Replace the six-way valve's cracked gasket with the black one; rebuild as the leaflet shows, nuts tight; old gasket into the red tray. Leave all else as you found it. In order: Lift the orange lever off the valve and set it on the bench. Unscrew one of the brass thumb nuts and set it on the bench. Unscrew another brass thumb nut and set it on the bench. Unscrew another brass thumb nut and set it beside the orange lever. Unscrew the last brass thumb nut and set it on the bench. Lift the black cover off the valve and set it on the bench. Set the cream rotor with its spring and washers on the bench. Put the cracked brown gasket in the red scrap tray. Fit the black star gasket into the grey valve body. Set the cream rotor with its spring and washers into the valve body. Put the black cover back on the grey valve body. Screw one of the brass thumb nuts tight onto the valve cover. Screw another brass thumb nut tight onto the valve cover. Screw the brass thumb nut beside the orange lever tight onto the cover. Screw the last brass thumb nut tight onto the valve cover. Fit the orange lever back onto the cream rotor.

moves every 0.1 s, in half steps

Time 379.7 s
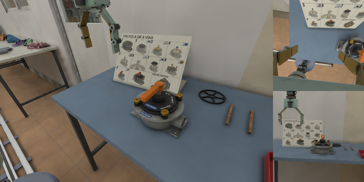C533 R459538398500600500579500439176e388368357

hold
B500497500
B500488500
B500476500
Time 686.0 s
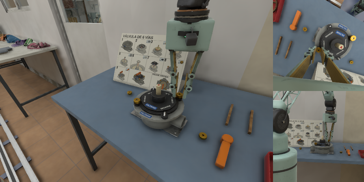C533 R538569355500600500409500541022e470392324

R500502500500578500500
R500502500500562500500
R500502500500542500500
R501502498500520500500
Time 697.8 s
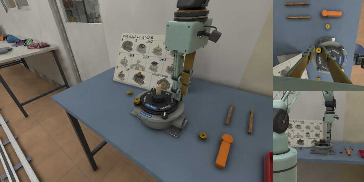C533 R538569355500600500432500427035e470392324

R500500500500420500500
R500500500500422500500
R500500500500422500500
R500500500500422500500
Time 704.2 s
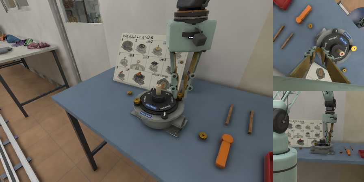C533 R538569355500600500401500514022e470392324

R500500500500578500500
R500500500500580500500
R500500500500576500500
R500500500500558500500
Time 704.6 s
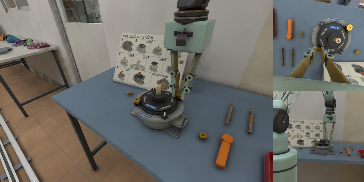C533 R538569355500600500426500567022e470392324

R500500500500540500500
R500500500500520500500
hold
hold
R500500500500500500513
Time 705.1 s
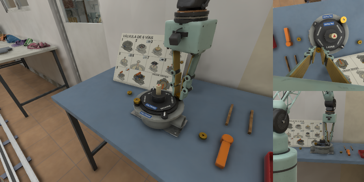C533 R538569355500600500439500580022e470392324

hold
hold
hold
R500500500500498500500
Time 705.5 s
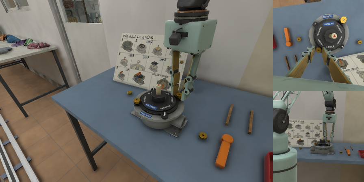C533 R538569355500600500440500580035e470392324

R500500500500486500500
R500500500500470500500
R500500500500448500500
R500500500500428500500
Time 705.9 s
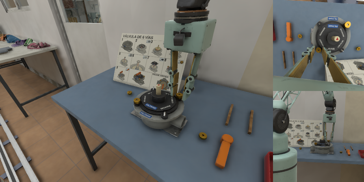C533 R538569355500600500423500564035e470392324

R500500500500420500500
R500500500500420500500
R500500500500422500500
R500500500500420500500
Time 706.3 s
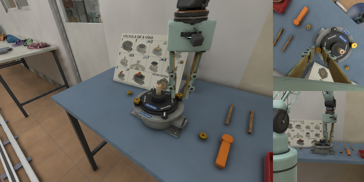C533 R538569355500600500400500508035e470392324

R500500500500420500500
R500500500500420500500
R500500500500420500500
R500500500500422500500
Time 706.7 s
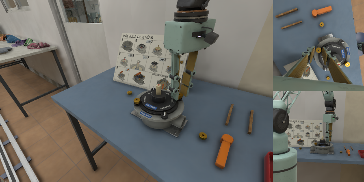C533 R538569355500600500414500449035e470392324

R500500500500422500500
R500500500500420500500
R500500500500420500500
R500500500500420500500
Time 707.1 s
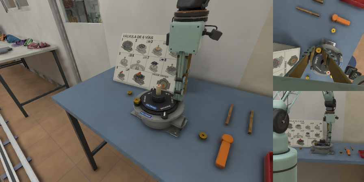C533 R538569355500600500459500409035e470392324

R500500500500420500500
R500500500500422500500
R500500500500422500500
R500500500500420500500
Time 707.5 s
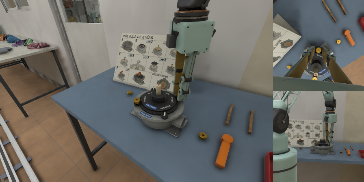C533 R538569355500600500518500402035e470392324

R500500500500420500500
R500500500500420500500
R500500500498420499500
R500500500498420499500
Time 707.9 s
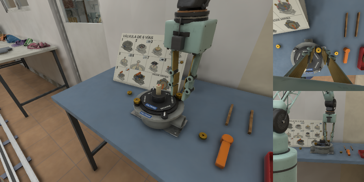C533 R538569355500600500572500431035e470392324

R500500500500422500500
R500500500500422500500
R500500500500420500500
R500500500500420500500
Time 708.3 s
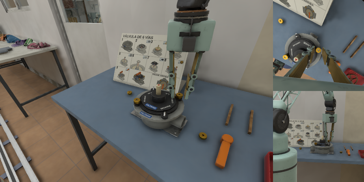C533 R538569355500600500599500484035e470392324

R500500500500420500500
R500500500500420500500
R500500500500424500500
R500500500500438500500
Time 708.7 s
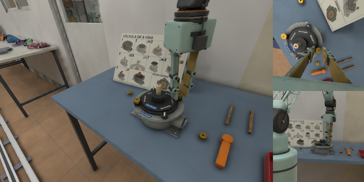C533 R538569355500600500590500543035e470392324

R500500500500458500477
R500500500500478500500
hold
hold
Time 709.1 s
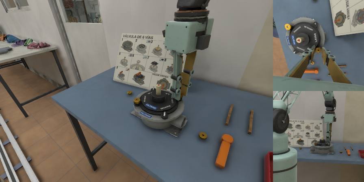C533 R538569355500600500579500561025e470392324

hold
hold
R500500500500502500500
R500500500500514500500
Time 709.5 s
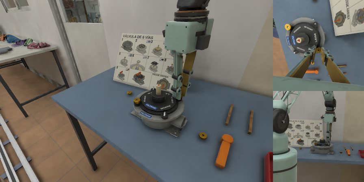C533 R538569355500600500580500560022e470392324

R500500500500528500500
R500500500500550500500
R500500500500570500500
R500500500500578500500
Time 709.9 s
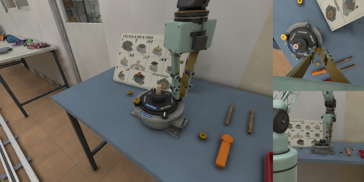C533 R538569355500600500596500528022e470392324

R500500500500580500500
R500500500500580500500
R500500500500580500500
R500500500500578500500
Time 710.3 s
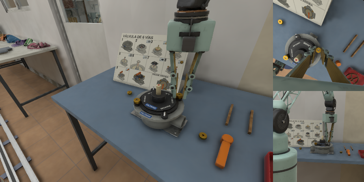C533 R538569355500600500594500467022e470392324

R500500500500578500500
R500500500500580500500
R500500500500580500500
R500500500500580500500
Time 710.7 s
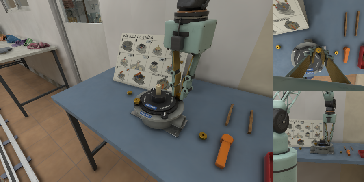C533 R538569355500600500559500419022e470392324

R500500500500580500500
R500500500500580500500
R500500500500580500500
R500500500500580500500
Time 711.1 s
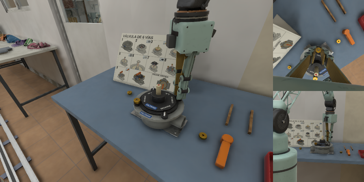C533 R538569355500600500501500400022e470392324

R500500500500580500500
R500500500500580500500
R500500500500580500500
R500500500500578500500
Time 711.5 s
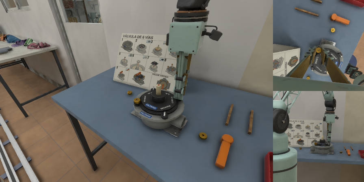C533 R538569355500600500444500417022e470392324

R500500500500580500500
R500500500500580500500
R500500500500580500500
R500500500500580500500
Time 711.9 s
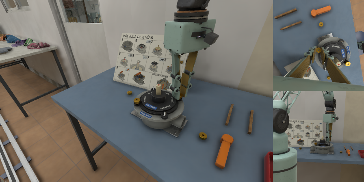C533 R538569355500600500406500465022e470392324

R500500500500580500500
R500500500500580500500
R500500500500578500500
R500500500500578500500
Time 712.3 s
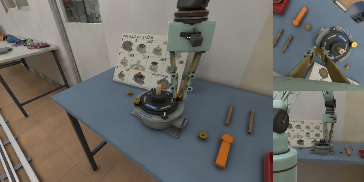C533 R538569355500600500403500525022e470392324

R500500500500580500500
R500500500500580500500
R500500500500564500500
R500500500500544500500
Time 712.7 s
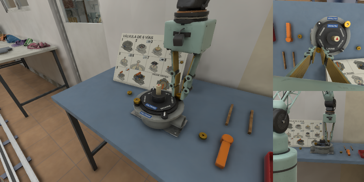C533 R538569355500600500432500573022e470392324

R500500500500524500500
hold
hold
R500500500500500500513
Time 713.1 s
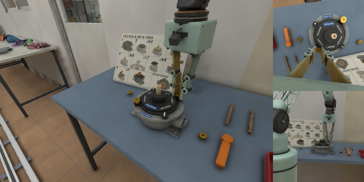C533 R538569355500600500440500580022e470392324

hold
hold
hold
R500500500500498500500
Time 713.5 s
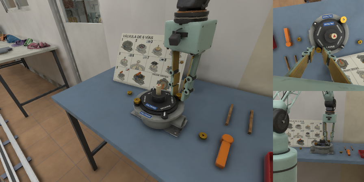C533 R538569355500600500440500580035e470392324

R500500500500488500500
R500500500500474500500
R500500500500452500500
R500500500500432500500
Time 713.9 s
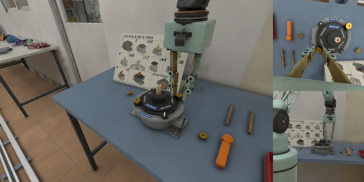C533 R538569355500600500420500560035e470392324

R500500500500422500500
R500500500500420500500
R500500500500420500500
R500500500500420500500
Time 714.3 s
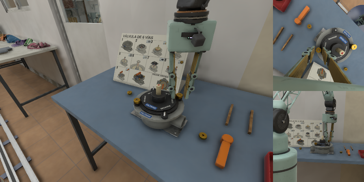C533 R538569355500600500400500503035e470392324

R500500500500420500500
R500500500500420500500
R500500500500420500500
R500500500500422500500
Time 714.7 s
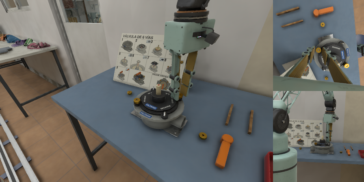C533 R538569355500600500416500445035e470392324

R500500500500422500500
R500500500500420500500
R500500500500420500500
R500500500500420500500
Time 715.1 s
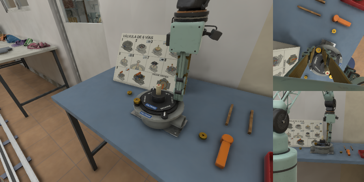C533 R538569355500600500463500407035e470392324

R500500500500420500500
R500500500500422500500
R500500500500422500500
R500500500500420500500
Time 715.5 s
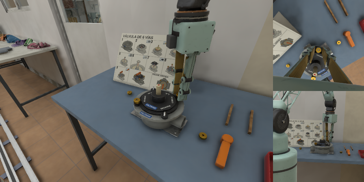C533 R538569355500600500523500403035e470392324

R500500500500420500500
R500500500500420500500
R500500500498420499500
R500500500498420499500
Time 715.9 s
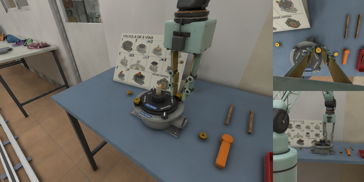C533 R538569355500600500575500434035e470392324

R500500500500422500500
R500500500500422500500
R500500500500420500500
R500500500500420500500
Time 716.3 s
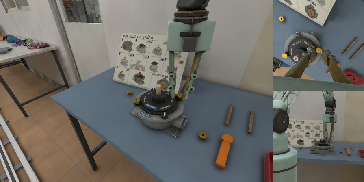C533 R538569355500600500599500489035e470392324

R500500500500422500500
R500500500500420500500
R500500500500420500500
R500500500500434500500
